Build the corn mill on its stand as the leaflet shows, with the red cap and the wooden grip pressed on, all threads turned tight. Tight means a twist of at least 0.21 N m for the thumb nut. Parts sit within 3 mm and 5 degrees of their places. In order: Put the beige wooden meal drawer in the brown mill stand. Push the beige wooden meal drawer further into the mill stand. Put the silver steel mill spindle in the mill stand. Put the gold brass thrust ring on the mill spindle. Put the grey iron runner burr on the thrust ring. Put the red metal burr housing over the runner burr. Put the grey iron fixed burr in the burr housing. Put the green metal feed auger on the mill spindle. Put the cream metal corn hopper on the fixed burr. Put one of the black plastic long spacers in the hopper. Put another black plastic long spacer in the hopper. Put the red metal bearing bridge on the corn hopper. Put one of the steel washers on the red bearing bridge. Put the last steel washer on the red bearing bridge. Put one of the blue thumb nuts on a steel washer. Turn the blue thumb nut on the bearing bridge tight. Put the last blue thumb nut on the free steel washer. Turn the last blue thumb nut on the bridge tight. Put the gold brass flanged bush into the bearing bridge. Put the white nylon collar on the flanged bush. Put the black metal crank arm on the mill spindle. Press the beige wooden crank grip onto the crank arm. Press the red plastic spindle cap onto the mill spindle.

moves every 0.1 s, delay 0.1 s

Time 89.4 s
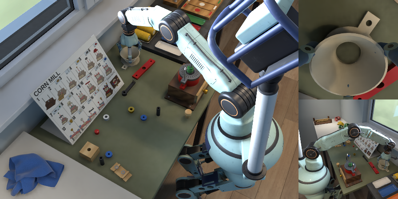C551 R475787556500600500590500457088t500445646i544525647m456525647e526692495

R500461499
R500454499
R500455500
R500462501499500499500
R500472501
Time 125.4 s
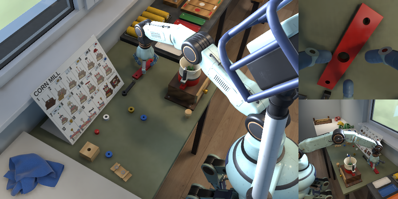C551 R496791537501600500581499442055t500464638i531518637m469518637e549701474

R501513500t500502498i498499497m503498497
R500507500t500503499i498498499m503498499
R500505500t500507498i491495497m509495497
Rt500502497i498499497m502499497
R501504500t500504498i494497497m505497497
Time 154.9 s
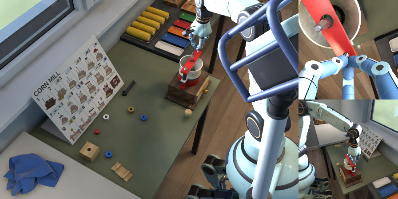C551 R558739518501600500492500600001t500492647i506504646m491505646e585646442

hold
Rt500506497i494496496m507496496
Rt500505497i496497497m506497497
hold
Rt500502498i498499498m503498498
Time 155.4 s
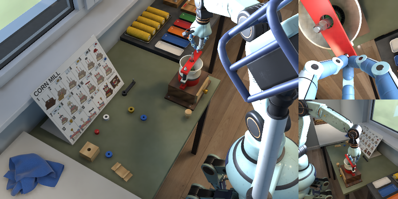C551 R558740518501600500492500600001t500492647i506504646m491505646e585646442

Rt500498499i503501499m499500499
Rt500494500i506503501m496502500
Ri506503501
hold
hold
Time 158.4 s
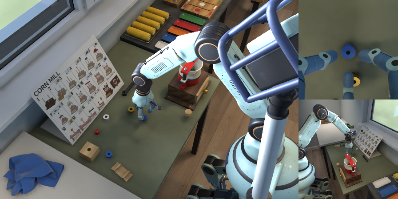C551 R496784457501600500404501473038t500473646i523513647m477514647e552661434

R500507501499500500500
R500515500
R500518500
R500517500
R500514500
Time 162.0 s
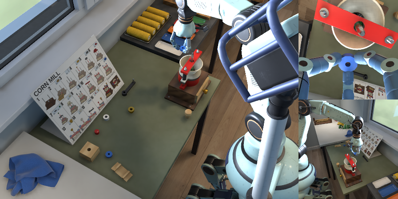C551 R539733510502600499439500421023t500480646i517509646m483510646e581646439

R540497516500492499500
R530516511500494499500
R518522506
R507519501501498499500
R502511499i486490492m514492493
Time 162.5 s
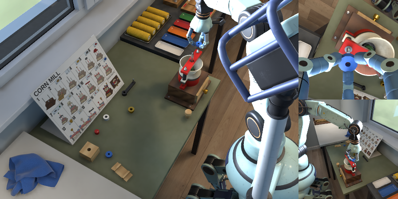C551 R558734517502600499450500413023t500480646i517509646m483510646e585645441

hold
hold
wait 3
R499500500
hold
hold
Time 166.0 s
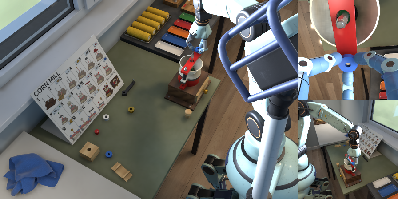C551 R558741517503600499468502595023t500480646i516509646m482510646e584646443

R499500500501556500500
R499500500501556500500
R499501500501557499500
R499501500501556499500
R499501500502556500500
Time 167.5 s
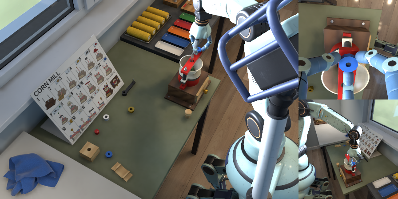C551 R558742517503600499558497419029t500478646i520511646m481511646e584647443

R500500500498444500500t500499500i502502500m498501500
R500500500498442501500t500498501
R500500500498442501500
R500500500499442501500
R500500500499441500500m499500500
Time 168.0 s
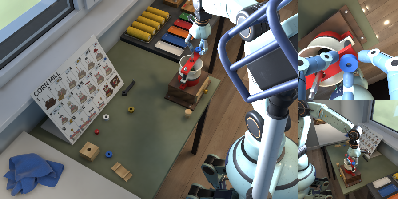C551 R558742517503600498600497506035t500475646i522513647m478513646e584647443

R500500500499442500500
R500500500498441501500
R500500501498442501500
R500500501498441500500
R500500500499441500500
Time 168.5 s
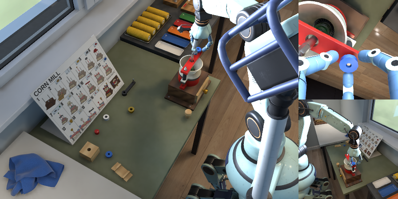C551 R558742517503600499539500592036t500474647i523513647m477513646e584646443

R500500500499442500500
R500500500498442500500
R500500500498441500500
R500500500498442501500
R500500500498442501500
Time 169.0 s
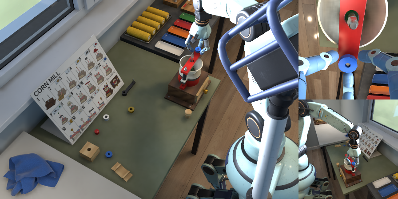C551 R558742517503600499442503581036t500474647i523513647m477513646e584646443

R500500500499441500500
R500500500499441500500
R500500500499441500500
R500500500498442500500
R500500500498442500500
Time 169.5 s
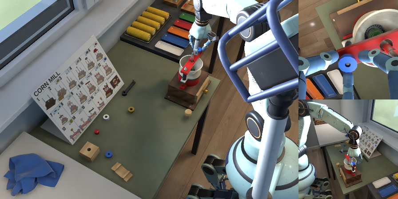C551 R558742517503600499404502473036t500474647i523513647m477513646e584646443

R500500500499442501500
R500500500499442501500
R500500500498441500500
R500500500498445500500
R500500500499466500500
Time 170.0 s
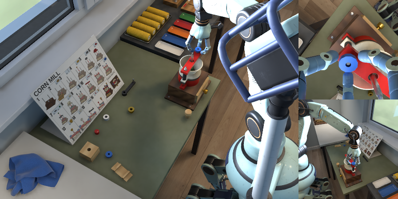C551 R558742517503600498481499402036t500474647i523513647m477513646e584647443

hold
hold
hold
Rt500502499i498499499m502499499
Rt500506498i492496497m508496497
Rt500502499i497498499m503499499
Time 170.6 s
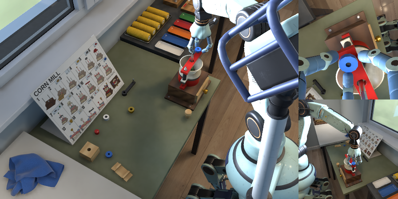C551 R558742517503600498511498401035t500475646i522513646m478513646e584647443

Rt500506498i493496497m507496497
Rt500508497i489493495m511494495
R500500500t500507498i491494496m509495497
Rt500504499i492495497m506496498
R500500500
R500500500501513500500
R500500500501537500500t500505498i493496497
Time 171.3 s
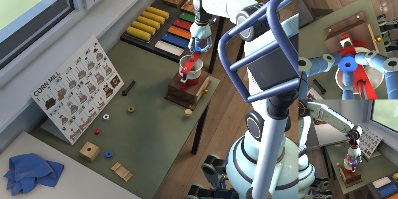C551 R558742517503600498508498400024t500479645i518510645m483510645e584647443

R500500500501552499500m506496497
R500501500502558499500i492496496
R500501500502558499500t500507497i490495496m508495496
R501500500501559499500t500508496i489494494m510494495
R501500500501558499500t500509496i488494494m510493494
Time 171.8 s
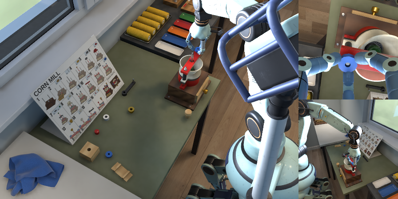C551 R558742517503600499420502440024t500479645i517510645m483510645e584647443

R500500500502559499500
R500500499502558499500
R501500499502559499500m510493495
R501500500501559499500i490494495
R500500500501560499500
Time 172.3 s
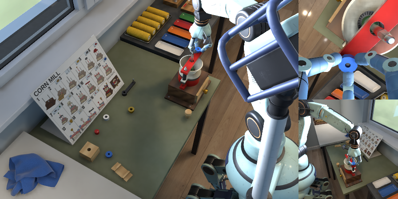C551 R558742517504600498411504545023t500480645i517510644m483510644e584647443

R500500499502559499500
R500500499502559499500
R500500499502558499500
R501500499502557499500
R500500499502559500500
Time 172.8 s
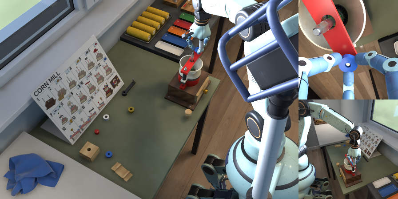C551 R558742517504600498501502600024t500480645i517510644m483510645e584647444

R500500499502559500500
R500500499501559499500
R500500499501559499500
R500500499502559499500
R500500499502559499500
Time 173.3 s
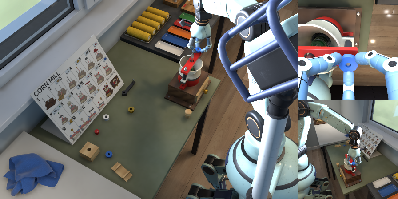C551 R558742517503600497591499542024t500480645i517510645m484510645e584647444

R499500500501558499500
R500500500501559499500
R500500500502559499500t500504498i494497497m505495497
R500500500502558499500t500501500i500499500m501500500
R500500500501545499500t500498500i502501500m498501500
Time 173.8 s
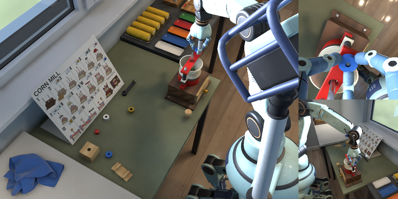C551 R558742517502600498584497446024t500480645i517510645m484510645e584647443

R500500500500521499500
R500500500500492500500
R500500500499464501500
R500500500498447501500
R500500500498441501500
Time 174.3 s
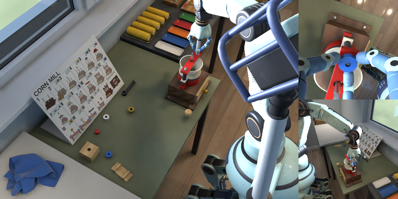C551 R558742517502600498575497434028t500478645i520511645m482511645e584647443

R500500500499442501500
R500500500499441501500
R500500500498442501500
R500500500498441501500
R500500500499442501500
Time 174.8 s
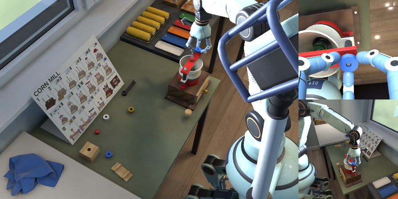C551 R558742517503600497587499549029t500478645i520511645m481511645e584647444

R500500500499442501500
R500500500498442501500
R500500500498442501500
R500500500498442501500
R500500500498442501500
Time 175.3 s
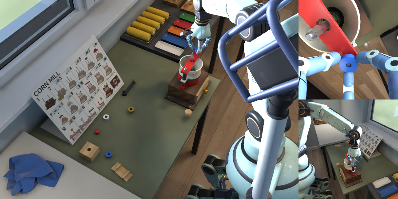C551 R558742517503600497505502600029t500478645i520511645m481511645e584647443

R500500500499442501500
R500500500499442501500t500499501i500500501m499501501
R499500500498442500500
R499500500498441500500
R500500500498442501500t500498500i501501500m499501500
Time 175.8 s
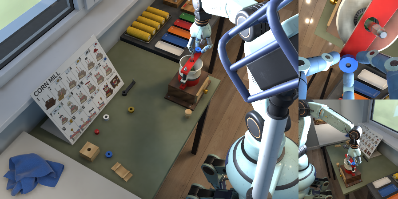C551 R558742517504600498413504549030t500477646i520511645m480512645e584647443

R501500500498441501500t500498501i502501501m498501501
R500500500499441501500t500498501
R500500500499441501500t500498501i502501501m498500501
R500500499498443501500
R500500500498441501500m499500500
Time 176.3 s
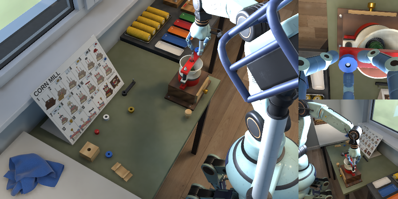C551 R558742517503600499424502435035t500474647i522512646m478513646e584647443

R500500500498441501500
R500500500499442501500
R500500500499455501500
R500500500500478500500
hold
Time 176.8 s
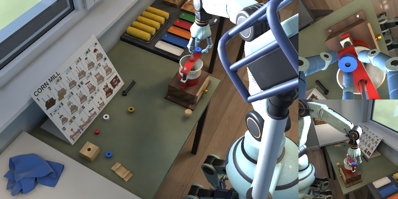C551 R558742517503600498507498400036t500474647i522513647m478513646e584647443

R500500500500500500500
hold
Rt500503499i497498499m503498499
Rt500507498i492495497m508495497
Rt500511500i491495500m509495500
Rt500502500i498499500m502499500
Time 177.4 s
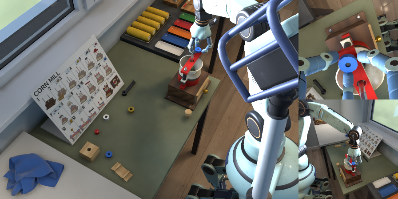C551 R558742517503600499511498401033t500475646i521512646m479512646e584647443

Rt500504498i494497497m505497498
Rt500508494i488493492m511494493
R500501500500513500500t500510494i486492491m513493492
R500500500501537500500t500506497i492495496m507496496
R500499500501553499500t500505498i491497496
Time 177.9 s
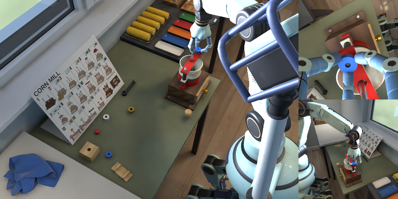C551 R558742517503600498503498400024t500480645i518509645m484510645e584647443

R500499500501558499500t500506498i491496496m507495497
R500500500502559500500t500507497i489496495m509494495
R500500500502559500500t500509496i487494494m511493494
R500499500501559499500
R500499500501558499500
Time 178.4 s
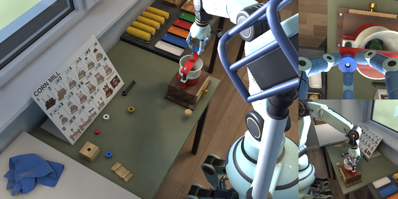C551 R558742517502600499414501449024t500479645i517509645m483510645e584646443

R501500500502560500500
R501499500502559500500
R501499500501559500500
R500500500501559499500i487494494m512492494
R500500500501559499500
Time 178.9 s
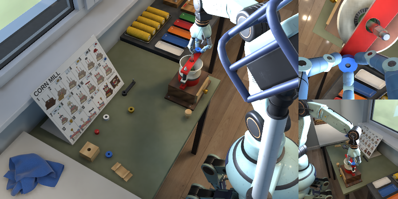C551 R558742517502600499416502555024t500480645i517509645m483510645e584646443

R501499500502559500500
R501499499502559500500
R501500499501558499500
R500500499501558499500
R500499499501559500500
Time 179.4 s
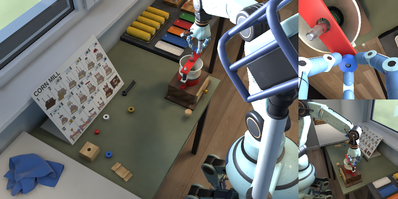C551 R558742517503600499513500599024t500480645i517510645m483510645e584647443

R501499499502559500500
R500500499502558499500
R500500499501559499500
R500500499501558500500
R500500499501559500500
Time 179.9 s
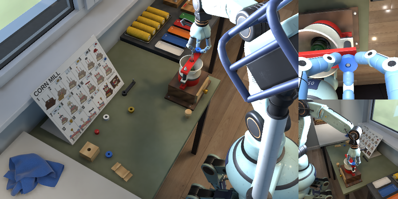C551 R558742517504600499595497532024t500480645i518509645m483510645e584647443

R500499499501558500500
R500499499502558499500t500504498i493497497m506496497
R500500499502559499500t500501500i499500500m501500500
R500500500501545500500t500498500i502501500m498501500
R500500500500522500500m498501500
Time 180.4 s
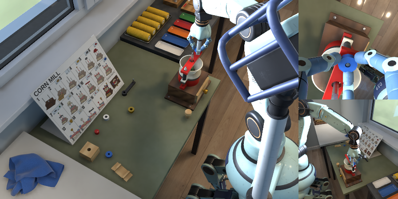C551 R558742517503600499571497429025t500479645i518509645m483510645e584647443

R500500500500492500500
R499500500499463500500i500501500
R500500500499446500500
R500500500499442500500
R500500500498442500500
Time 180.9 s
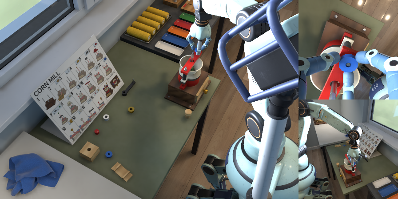C551 R558742517503600498582497443028t500477645i520510645m482511645e584647443

R500500500498442501500
R500500500498442501500
R500500500499442500500
R500500500499441500500
R500500500498442501500
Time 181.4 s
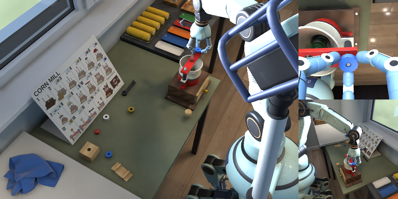C551 R558742517503600499588498548029t500477645i520511645m481511645e584647443

R500500500498441501500
R500500500498441500500t500499500i501500500m499501500
R500500500499441500500m499501500
R500500500499441501500i501500500
R500500500498442501500t500499501i501501501m498501501
